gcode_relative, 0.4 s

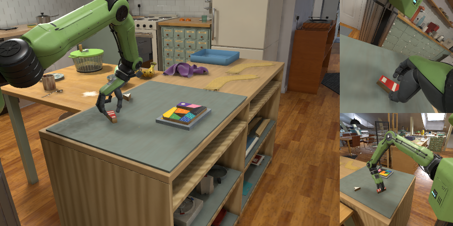R 416 -323 48, -4 4 -100, -45 89 6, 38, tips 15 21 124, 24 73 125, 6 73 125, -10 40 66. Base. Camera -695 -560 516, 92 0 -40, -2 -100 -3

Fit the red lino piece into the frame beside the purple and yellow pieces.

G91 G1 X-0.2 Y0.6 Z-9.1 A-0.9 B-0.7 C-0.1 S24.9
M100 (thumb) 0.1 2.7 0.0
M100 (index) 0.0 -3.9 0.0
M100 (middle) 0.0 -3.9 0.0
